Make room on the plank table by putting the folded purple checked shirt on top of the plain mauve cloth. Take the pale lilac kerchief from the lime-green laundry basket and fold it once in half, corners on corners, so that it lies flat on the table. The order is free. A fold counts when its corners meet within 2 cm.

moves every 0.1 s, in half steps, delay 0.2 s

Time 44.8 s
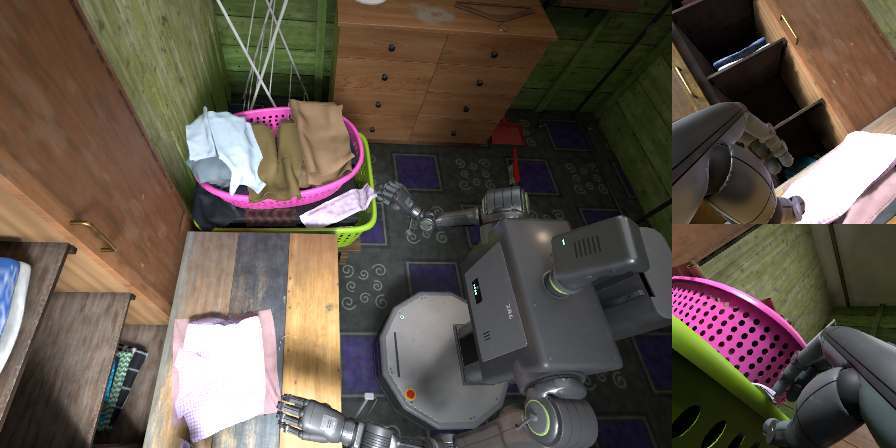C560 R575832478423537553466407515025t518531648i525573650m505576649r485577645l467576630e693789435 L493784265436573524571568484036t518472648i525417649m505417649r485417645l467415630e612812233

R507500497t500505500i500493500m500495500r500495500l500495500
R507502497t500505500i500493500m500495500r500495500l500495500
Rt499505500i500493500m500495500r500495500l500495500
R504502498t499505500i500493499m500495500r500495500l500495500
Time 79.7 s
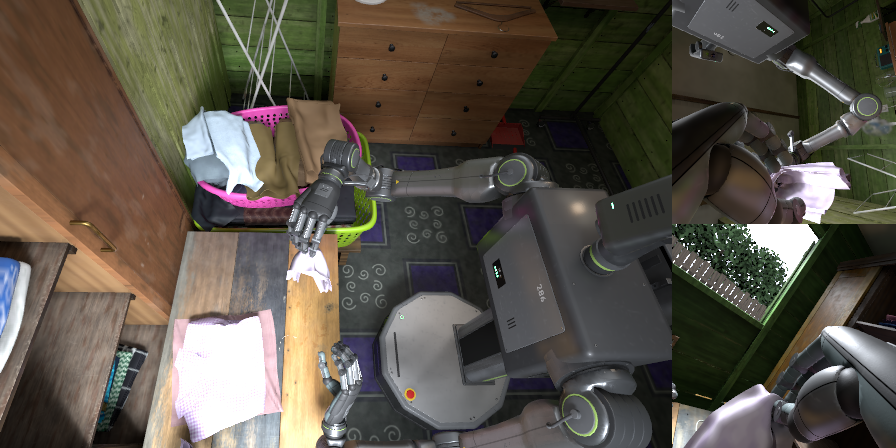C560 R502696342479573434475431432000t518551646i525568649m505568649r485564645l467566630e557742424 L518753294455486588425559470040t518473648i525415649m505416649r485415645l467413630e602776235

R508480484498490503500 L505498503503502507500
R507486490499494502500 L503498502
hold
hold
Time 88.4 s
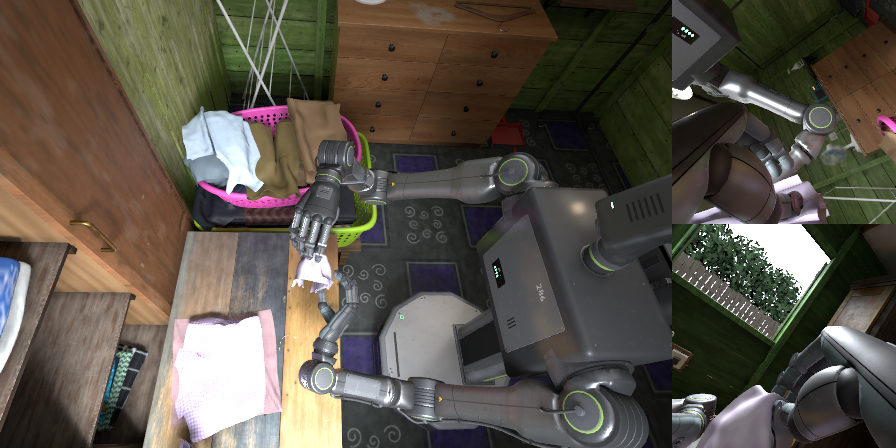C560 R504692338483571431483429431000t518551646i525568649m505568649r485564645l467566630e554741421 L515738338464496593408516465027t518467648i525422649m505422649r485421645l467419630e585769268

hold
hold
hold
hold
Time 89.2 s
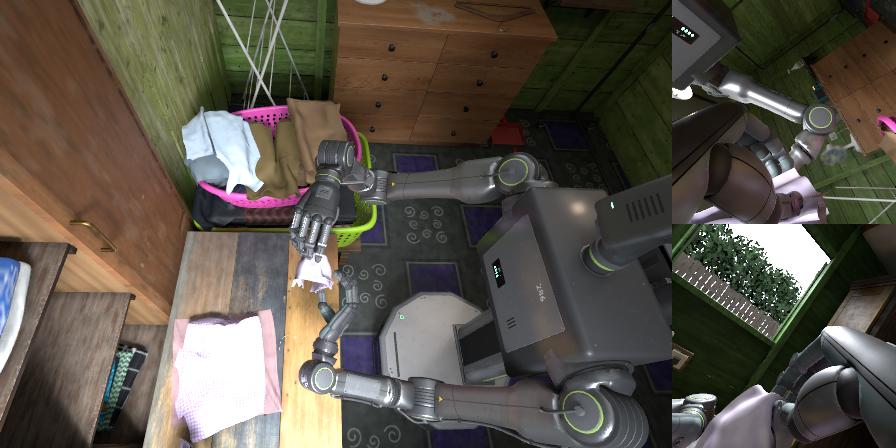C560 R504692338483571431483429431000t518551646i525568649m505568649r485564645l467566630e554741421 L515738338464496593408516465027t518467648i525422649m505422649r485421645l467419630e585769268

hold
hold
hold
hold
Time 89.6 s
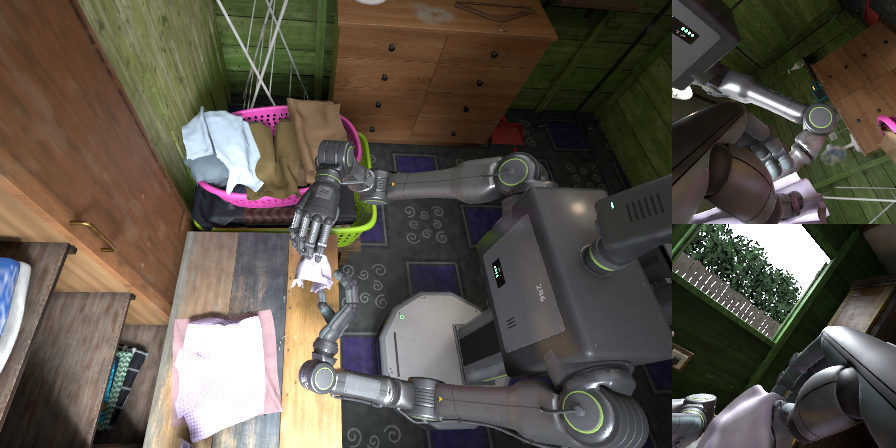C560 R504692338483571431483429431000t518551646i525568649m505568649r485564645l467566630e554741421 L515738339464496593408516465027t518467648i525422649m505422649r485421645l467419630e585769268

hold
hold
hold
hold
hold
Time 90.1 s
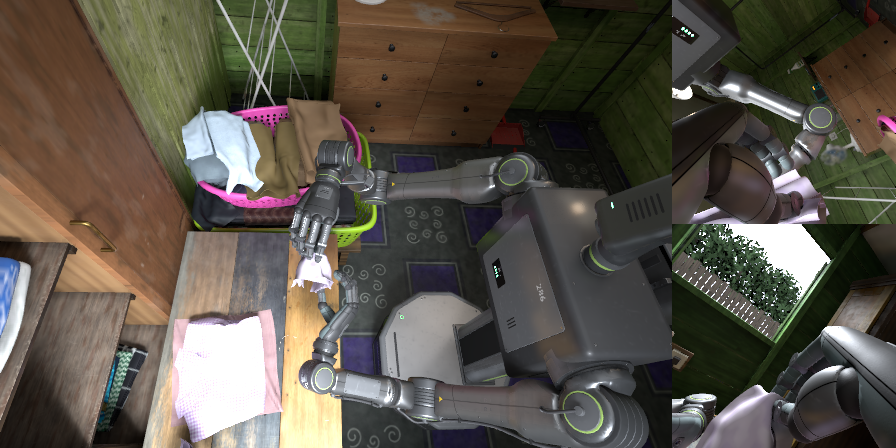C560 R504692338483571431483429431000t518551646i525568649m505568649r485564645l467566630e554741421 L515738339464496593408516465027t518467648i525422649m505422649r485421645l467419630e585769268

L506498494t500498500i500502500m500502500r500502500l500502500
L507498490t500495500i500505500m500505500r500505500l500506500
L509498487t500495500i500506500r500505500
L510498485t500495500i500506500m500505500r500505500l501506500
L509498487t500495500i500506500m500505500r500505500l501506500
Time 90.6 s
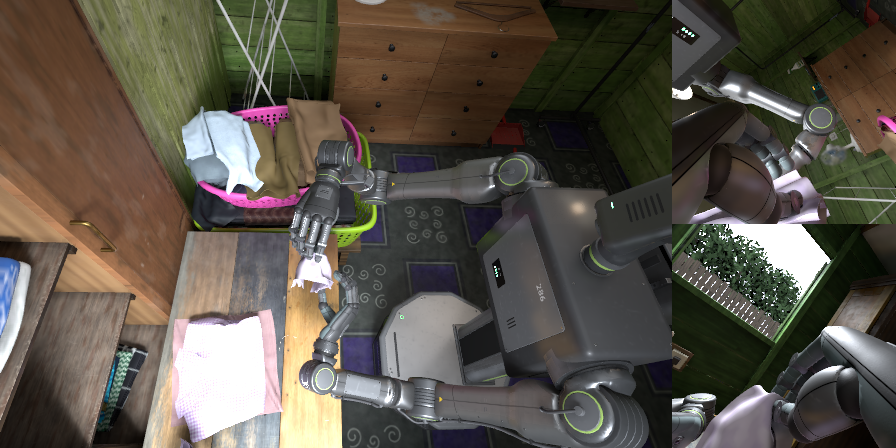C560 R504692338483571431483429431000t518551646i525568649m505568649r485564645l467566630e554741421 L516737338464496593408516465020t518463648i525425649m505425649r485424645l467423630e585770267

L507498490t500495500i500506500m500505500r500505500l500506500
Lt500495500i500506500m500505500r500505500l500506500
Lt500495500i500506500m500505500r500505500l500506500
Lt500495500i500506500m500505500r500505500l500506500
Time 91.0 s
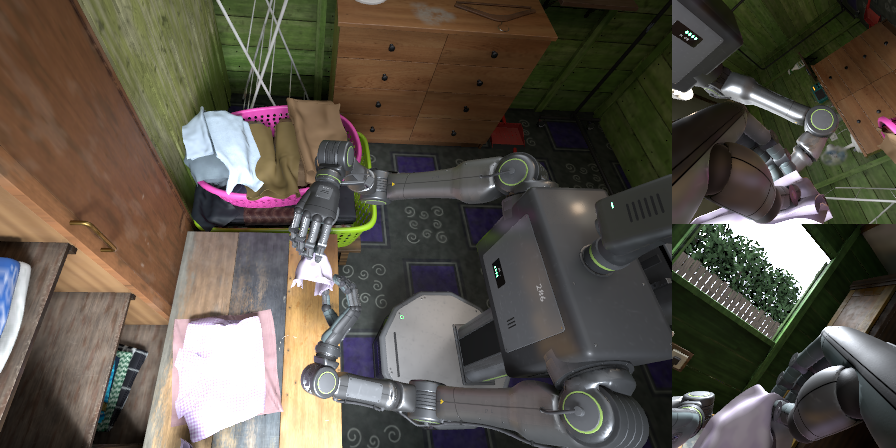C560 R504692338483571431483429431000t518551646i525568649m505568649r485564645l467566630e554741421 L517737336464496593408516465007t518457648i525433650m505431649r485431645l467430630e586770266

Lt500495500i500507499m500505500r500506500l500506500
Lt500495500m500505500r500506500l500505500
Lt500493499m500505499r500506500
Lt500495499m500501500
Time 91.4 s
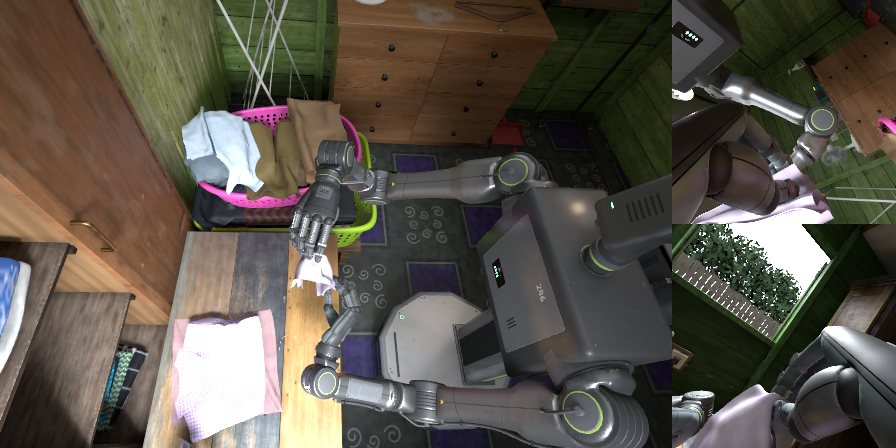C560 R504692338483571431483429431000t518551646i525568649m505568649r485564645l467566630e554741421 L517737336464496593408516465000t518454649i525438650m505438649r485438645l467438630e586770266

Lt500490497i499507498m500501499
Lt501485495i499510497m500502499
Lt501482494i499511496m500503498
hold
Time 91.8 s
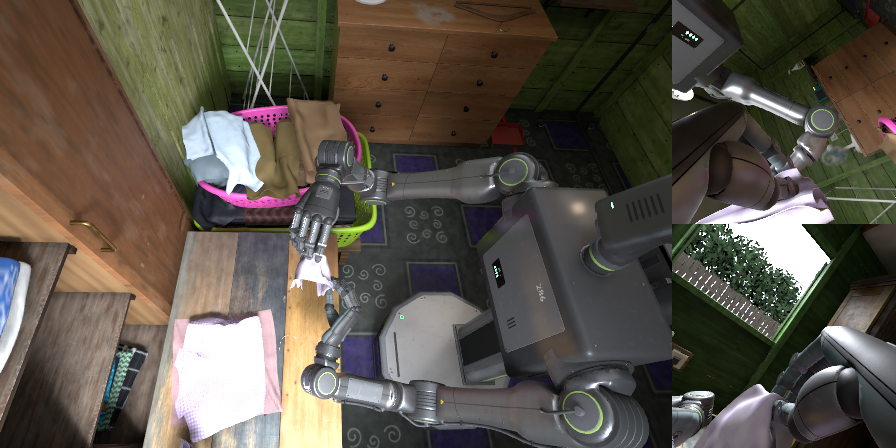C560 R504692338483571431483429431000t518551646i525568649m505568649r485564645l467566630e554741421 L517737336464496593408516465000t518452649i526438650m505440649r485442645l467440630e586770266

hold
Lt503483494
hold
hold
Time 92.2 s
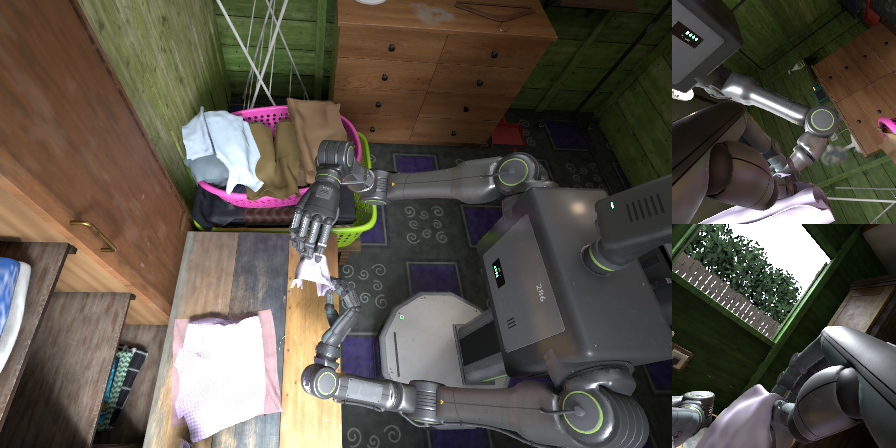C560 R504692338483571431483429431000t518551646i525568649m505568649r485564645l467566630e554741421 L517737336464496593408516465000t516451649i526440649m505439649r485442645l467440630e586770266

hold
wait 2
R502500501 L502496494502500494500
R501502506500502500500 L500492490505500486500
R499504512500506500500 L496486481508500474500
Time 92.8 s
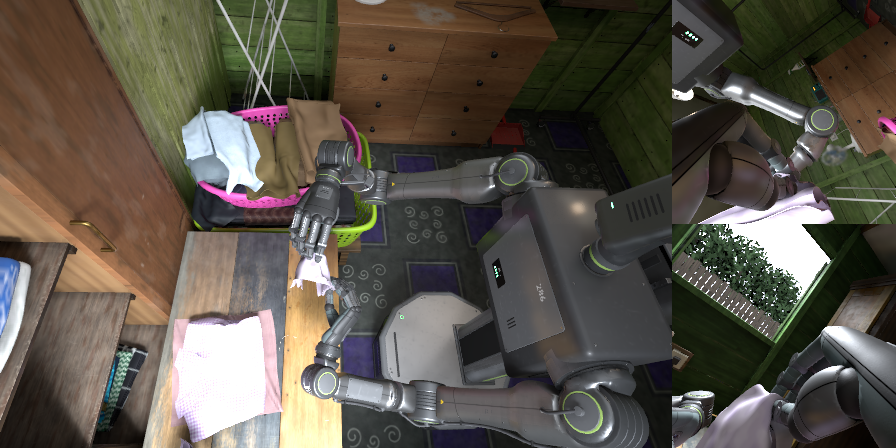C560 R504692338483571431483429431000t518551646i525568649m505568649r485564645l467566630e554741421 L517737336464496593408516465000t516451649i526440649m505439649r485442645l467440630e586770266

R499506516500508500500 L493480471511500462500
R497510522500512500500 L491474460517500446500
R496514527500514500500 L488468451520502434500
R496516531502516501500 L487464445522502425500
